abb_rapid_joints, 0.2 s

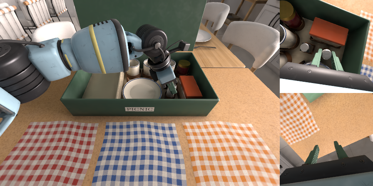R joints 140 73 -77 102 -80 113 -43, 466 -441 186, 1 0 -100, 96 -27 1, 50. L joints 129 5 -89 76 -80 65 -15, 561 -125 67, 3 -46 -89, -100 -9 1, 30. Torso joints 242. Base. Head 0 48. Camera 242 0 389, 67 0 -74, 0 -100 0
T_ROB_R: MoveAbsJ [140.4,73.2,-77.3,102.3,-80.2,113.3,-43.0], vmax, fine, tool0;
T_ROB_R: g_MoveTo 49.8;
T_ROB_L: MoveAbsJ [129.2,5.2,-89.3,76.2,-80.2,64.7,-15.1], vmax, fine, tool0;
T_ROB_L: g_MoveTo 29.6;
Set_torso [242.1];
Set_base [0.0,0.0,0.0];
Set_head [-0.1,48.1];

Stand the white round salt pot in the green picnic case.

T_ROB_L: MoveAbsJ [128.9,5.2,-89.5,76.3,-80.5,64.5,-15.2], vmax, fine, tool0;
T_ROB_L: g_MoveTo 0.0;
Set_base [0.0,-0.2,0.0];
